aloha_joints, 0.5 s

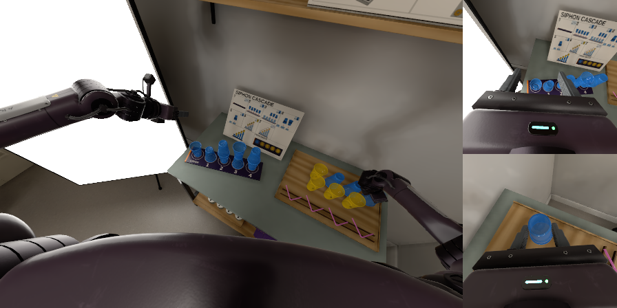R joints 25 57 -46 55 -33 -53 -38, 444 -664 843, 4 -68 -73, -100 -6 0, 48. L joints 105 74 -113 113 -35 -15 -75, 597 270 1148, 71 -22 -67, -30 -95 0, 77. Torso joints 863. Base. Camera 127 5 1563, 56 5 -83, 9 -100 0
[1.841, 1.298, -1.964, 1.980, -0.611, -0.263, -1.315, 0.70, 0.436, 0.989, -0.810, 0.965, -0.581, -0.926, -0.661, 0.44, 0.863, 0.000, 0.000, 0.000]

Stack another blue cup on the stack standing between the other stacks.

[1.841, 1.298, -1.965, 1.980, -0.611, -0.263, -1.315, 0.70, 0.431, 0.994, -0.806, 0.974, -0.586, -0.928, -0.655, 0.43, 0.863, 0.000, 0.000, 0.000]
